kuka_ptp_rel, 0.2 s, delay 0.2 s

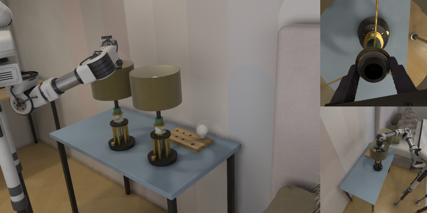R joints 38 109 -80 109 112 -93 -46, 662 154 345, 0 -1 -100, -87 -48 0, 48. Torso joints 669. Base. Camera 219 -1377 802, 39 85 -35, 89 -44 -8

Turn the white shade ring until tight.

PTP_REL {A1 0.11, A2 0.05, A3 -0.18, A4 -0.01, A5 0.09, A6 0.27, A7 23.24}
GRIP(42.9)
